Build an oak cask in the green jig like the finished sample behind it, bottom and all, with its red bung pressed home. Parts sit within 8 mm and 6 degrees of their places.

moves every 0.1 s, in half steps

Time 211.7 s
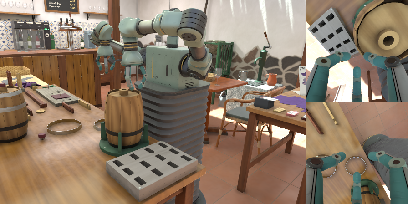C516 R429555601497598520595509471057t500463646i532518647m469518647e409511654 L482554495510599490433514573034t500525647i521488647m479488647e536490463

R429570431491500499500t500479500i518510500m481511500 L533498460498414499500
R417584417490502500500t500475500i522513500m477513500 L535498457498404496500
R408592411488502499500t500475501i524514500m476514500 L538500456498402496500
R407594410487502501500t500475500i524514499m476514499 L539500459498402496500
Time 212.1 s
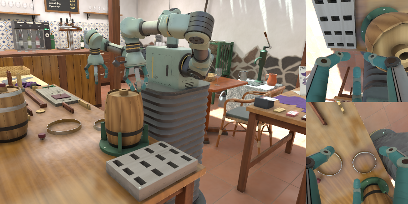C516 R416568588499599516595506469113t500435647i556532647m444532647e404518648 L488554488515599496405516528034t500525647i521488647m479488647e542493460

R407594410487500501500t500478496i524514494m477514494 L536504462500402497500
R407594410487500501500t500474488i523513487m477513487 L533512464500402497500
R405594409487502501500t500473482i524514483m476514483 L529524469501402496500
R405594409487502501500t500479485m481511486 L525534471501402496500
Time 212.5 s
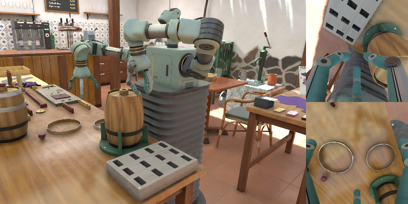C516 R399585573500600509595503469142t500402637i585549637m416549637e400527638 L493556482517598506406517472034t500525647i521488647m479488647e550498456

R404592410487502501500t500487489i511506491 L523540474502400497500
R407590413487500501500t500496496 L522544476502400497500
R421578425487500501500m499500499 L522544479502400497500
R438560439 L524546480502402497500
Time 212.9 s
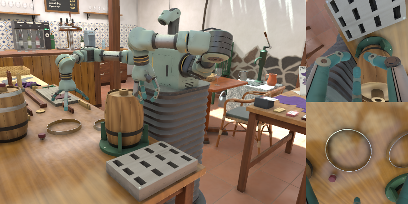C516 R383601557501600503595500468142t500391627i595555629m404555629e398536625 L496563478512598516438520424034t500525647i521488647m479488647e558507451

R463534462 L523544482501402498500e552548485
R484514481496502502500 L523546482503402500500e557548489
L523544482503400500500
L523546482503400500500
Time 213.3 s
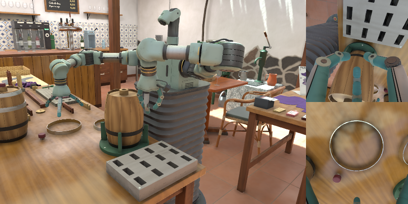C516 R378606552500600501595500468142t500391627i595554629m404555628e398539620 L499571475503598521483522404034t500525647i521488647m479488647e568516449

L521544481503400500500
L521544481504402501500
L520542482504408501500
L518536485503420502500
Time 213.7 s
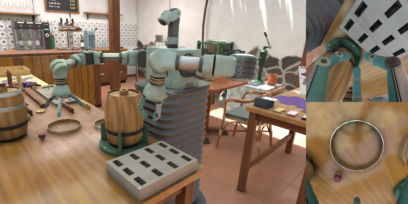C516 R378606552500600500594500467142t500391627i595554629m404555628e398539620 L502579471490597522539524411034t500525647i521488647m479488647e579524449

L511522491502446501500
L507510497
hold
hold
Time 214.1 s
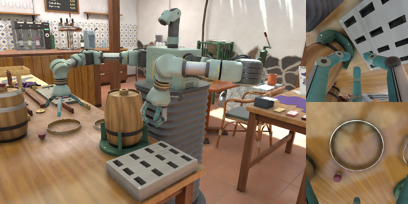C516 R379606552500600500594500467142t500391627i595554629m404555628e398539620 L504583469484597519564525427034t500525647i521488647m479488647e583527450

hold
hold
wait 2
R499496504 L499496504
hold
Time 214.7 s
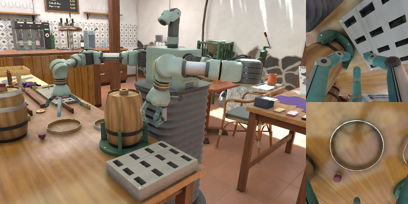C516 R378606553500600500594500467142t500391627i595554629m404555628e398539620 L504583469484597519563525427034t500525647i521488647m479488647e583527450

hold
hold
hold
R502526501
R503554500
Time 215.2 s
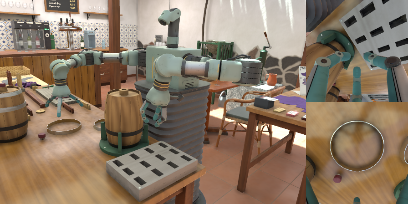C516 R378608553500600500594500467142t500391627i595554629m404555628e398540620 L503583469484597519563525427034t500525647i521488647m479488647e583527450

R503582500500498500500
R504588498e504548483
R503582500e504542483
R503568500
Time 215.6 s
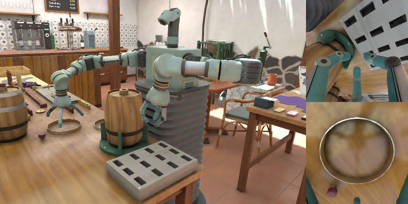C516 R378622552500600500595500468142t500391627i595554629m404555628e398547619 L503583469484597519563525427034t500525647i521488647m479488647e583527450

R502558501
R502548501
R500532503
hold
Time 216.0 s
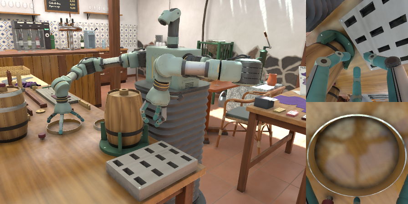C516 R378630552500600500595500468142t500391627i595554629m404555628e399552617 L503583469484597519563525427034t500525647i521488647m479488647e583527450

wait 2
Rt500505503i496498503m504498503
Rt500512510i488494508m512493508
Rt500512510i489494508m512494508
Rt500511509i490494508m511494508
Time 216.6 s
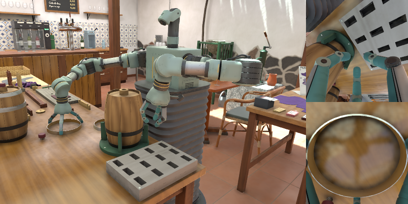C516 R378631552500600500595500468142t500400635i587550635m412550634e399553617 L503583469484597519563525427034t500525647i521488647m479488647e583527450

Rt500502501i500500499m501500500
Rt500505502i492496504m508495505
Rt500512505i483490509m517490509
Rt500517508i476486512m524486512
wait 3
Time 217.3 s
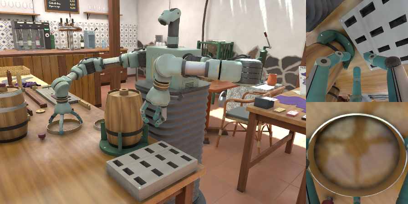C516 R378630552500600500595500468142t500402636i585549636m414549635e399552617 L503583469484597519563525427034t500525647i521488647m479488647e583527450

hold
R502498501
R502488501
R502472501
R506440499
R515410496
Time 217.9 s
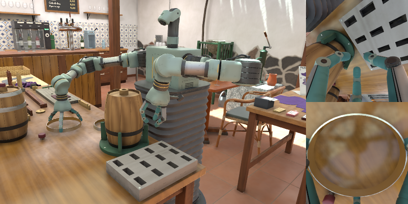C516 R379625552500600500595500468142t500402636i585549636m414549635e399550618 L503583469484597519563525427034t500525647i521488647m479488647e583527450

R538386485
R563376473
R580372463
R586372461
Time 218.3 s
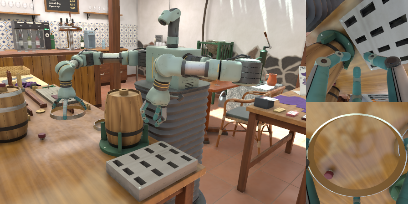C516 R389605547500600500595500468142t500402636i585549636m414549635e398540618 L503583469484597519563525427034t500525647i521488647m479488647e583527450

R589372460
R588372462
R588374462
R588374462
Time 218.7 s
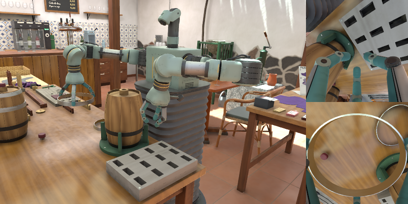C516 R403583540500600500595500468142t500402636i585549636m414549635e399528612 L503583469484597519563525427034t500525647i521488647m479488647e583527450

R589374460
R591376461
R599384457
R607398453
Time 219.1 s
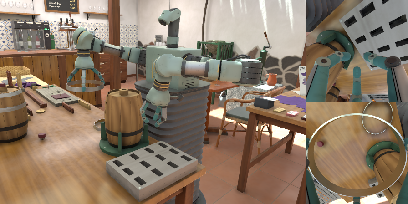C516 R419563532500600500595500468142t500402636i585549636m414549635e402516602 L503583469484597519563525427034t500525647i521488647m479488647e583527450

R618422446
R629448442
R637472437
R641488435i477488511
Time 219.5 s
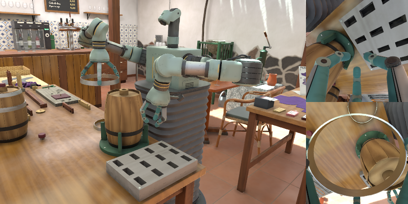C516 R441554522499600500595501468142t500402636i585549636m414549635e409508586 L503583469484597519563525427034t500525647i521488647m479488647e583527450

R641496438
R637498440
R620498448
R596498460
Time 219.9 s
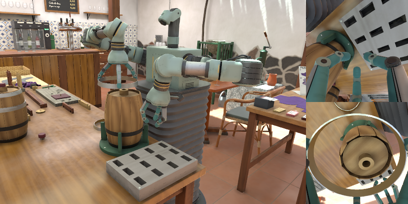C516 R462554512499600501595501468142t500402636i585549636m414549635e420508567 L504583469484597519563525427034t500525647i521488647m479488647e583527450

R559496475
R527496492
hold
R499498504498500499500
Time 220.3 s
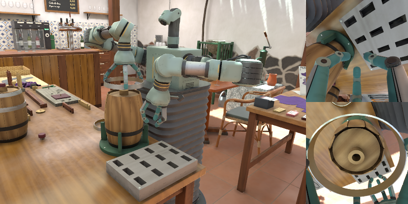C516 R469554509500600500595500468142t500402636i585549636m414549635e425508562 L503583469484597519563525427034t500525647i521488647m479488647e583527450

hold
hold
R500518503
R499542504
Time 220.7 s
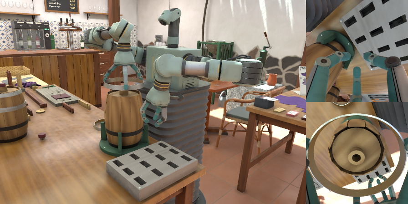C516 R469556509500600500595500468142t500402636i585549636m414549635e425508562 L504583469484597519563525427034t500525647i521488647m479488647e583527450

R498566506
R498574503
R498568503
R500556503
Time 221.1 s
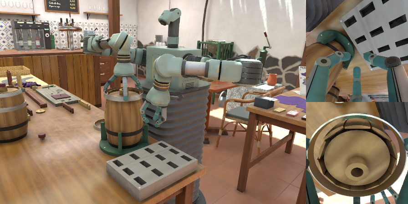C516 R469569509500600500595500468142t500402636i585549636m414549635e422517561 L503583469484597519563525427034t500525647i521488647m479488647e583527450

R502544504
R502538504 L502496504
R501524506
R499510504
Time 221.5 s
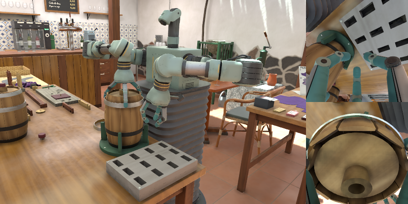C516 R469575509500600500595500468142t500402636i585549636m414549635e421522560 L504583469484597519563525427034t500525647i521488647m479488647e583527450

hold
R500498503
hold
hold
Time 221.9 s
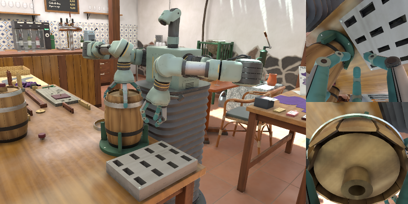C516 R469575509500600500595500468142t500402636i585549636m414549635e421523560 L504583469484597519563525427034t500525647i521488647m479488647e583527450

hold
hold
R499498504
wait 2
Rt500507504i489494507m511494507
Rt500499500i500500501m500500501
Rt500499499i501501499m499501499
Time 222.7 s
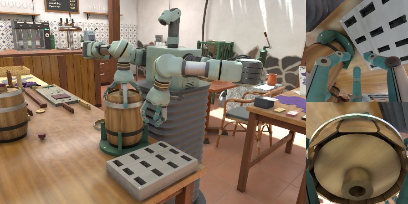C516 R469576509500600500595500468142t500400635i586550635m413550634e421523560 L504583469484597519563525427034t500525647i521488647m479488647e583527450

Rt500498498i502501499m498501499
Rt500496496i504502497m496502497
Rt500492493i509505494m492505494
Rt500492494
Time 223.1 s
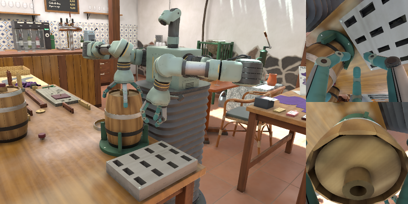C516 R469575509500600500595500468142t500397631i590552633m410551633e421523560 L504583469484597519563525427034t500525647i521488647m479488647e583527450

Ri505503496
hold
Rt500499499
R500492503
R500484503
R500460503
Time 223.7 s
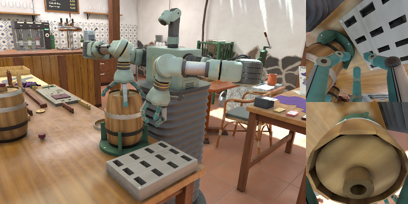C516 R469575509500600500595500468142t500391627i595555629m407554630e421522560 L504583469484597519563525427034t500525647i521488647m479488647e583527450

R501432506
R493406510
R482390522
R457402543
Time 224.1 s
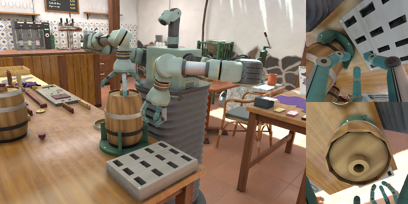C516 R468561510500600500595500468142t500391627i595555629m407554630e422512563 L504583469484597519563525427034t500525647i521488647m479488647e583527450

R426436570
R401470592
R390490601
R389502605e434518622
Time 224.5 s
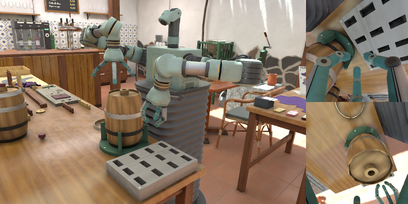C516 R456553521500600499595500468142t500391627i595555629m407554630e413507580 L504583469484597519563525427034t500525647i521488647m479488647e583527450

R394514606e441524625
R412538604
R435568599
R461598590
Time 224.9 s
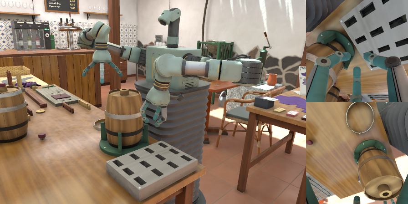C516 R438557538500600499595499468142t500391627i595555629m407554630e403513601 L504583469484597519563525427034t500525647i521488647m479488647e583527450

R484618579
R501630572
R510634566
R511634564
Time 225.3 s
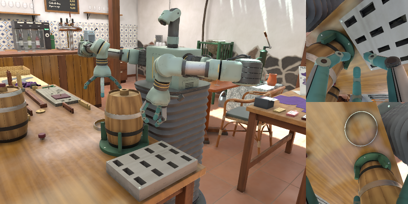C516 R435581553500600500595500468142t500391627i595555629m407554630e399528612 L504583469484597519563525427034t500525647i521488647m479488647e583527450

R511632564
R510620559
R509598550
R506568533
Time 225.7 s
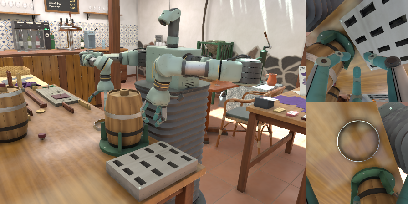C516 R437602562500600500595500468142t500391627i595555629m407554630e398542621 L504583469484597519563525427034t500525647i521488647m479488647e583527450

R503536520
hold
hold
hold
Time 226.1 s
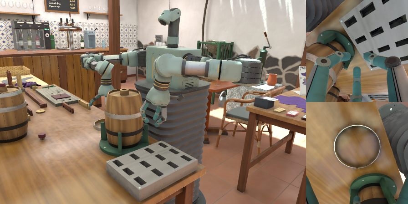C516 R437607565500600500595500468142t500391627i595555629m407554630e398545623 L504583469484597519563525427034t500525647i521488647m479488647e583527450

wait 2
R502534501t500505504i495497503m505498503
R503570500
R503592500500502500500t500505504i495497503
R502590501t500502501i498499502m502498502
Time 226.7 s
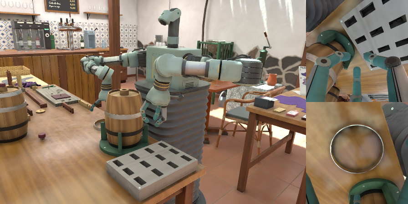C516 R437614564500600500595500468142t500395630i589551633m411552633e399551623 L504583469484597519563525427034t500525647i521488647m479488647e583527450

R502578501t500506504i491495506m509494506
R502566504t500502501i497498502m503498502
R502542501t500506504i491495506m509495506
Rt500498500i505503497m495503497
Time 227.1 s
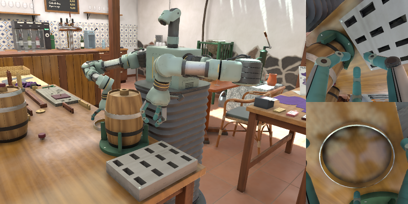C516 R437627564500600500594500467142t500400633i584548637m416548637e400559623 L503583469484597519563525427034t500525647i521488647m479488647e583527450

hold
Ri506504495
R500498503
Rm499501499
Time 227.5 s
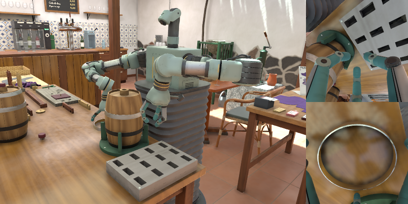C516 R437629564500600500594500467142t500398633i588551634m412551634e401559623 L504583469484597519563525427034t500525647i521488647m479488647e583527450

Rt500511508i494496505m506497504
Rt500515510i489494509m509495507
Rt500514509i490494508m509495507
Rt500512507i489493508m511493508
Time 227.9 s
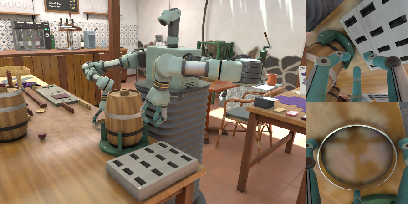C516 R437629564500600500594500467142t500411642i580546641m419547640e401559623 L504583469484597519563525427034t500525647i521488647m479488647e583527450

Rt500508504i489493506m511493507
Rt500495497i490494504m511494505
Rt500498499i496498502m504498502
Rt500506502i489494505m511494505
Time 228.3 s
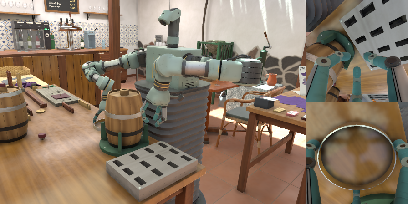C516 R437629564500600500594500467142t500412643i575542644m424543644e401559623 L504583469484597519563525427034t500525647i521488647m479488647e583527450

Rt500514505i480490507m520490507
Rt500515504i477488507m523488507
hold
Rt500513504
Ri477489507
hold
R500494503e498492496
R500482503e496484495
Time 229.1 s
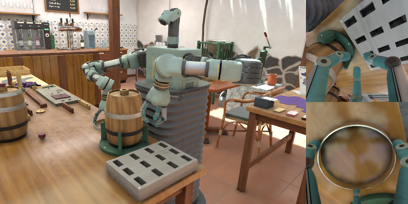C516 R437629564500600500594499467142t500414643i575541644m425542644e400559624 L504583469484597519563525427034t500525647i521488647m479488647e583527450

R502458501e493470493
R503424500
R506392492
R510366485
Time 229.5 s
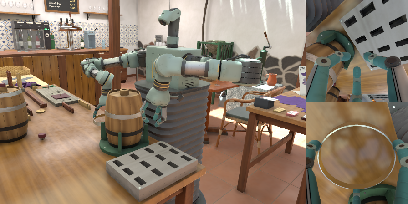C516 R437618564500600500594500467142t500414643i575541644m425541644e399552622 L503583469484597519563525427034t500525647i521488647m479488647e583527450

R516352477
R518344474
R518344471
R517344473m522490507
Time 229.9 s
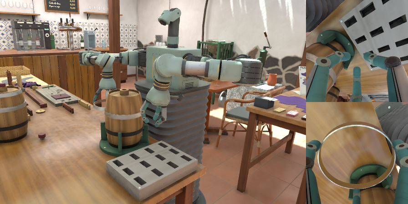C516 R440593559500600499594500467142t500414643i575541644m425541644e398537615 L503583469484597519563525427034t500525647i521488647m479488647e583527450

R518344474
R518344474
R522346469
R525350461
